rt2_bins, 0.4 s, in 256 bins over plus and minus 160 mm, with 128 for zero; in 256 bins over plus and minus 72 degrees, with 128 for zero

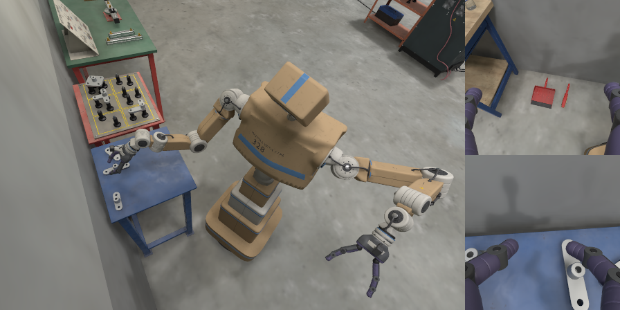R 535 -589 135, 63 -40 -67, -53 -85 1, 50, tips 0 -34 146, 0 33 147. L 368 455 368, 78 -7 -63, -15 -99 -7, 126, tips 0 75 146, 0 -74 147. Base. Camera 747 132 1171, -52 -25 -82, -59 80 12

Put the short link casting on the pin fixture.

0 162 187 107 128 127 167 152 128 128 128 128 128 128 128 129 128 128 128 128 0 128 128 128 128 128 128 128 128 128
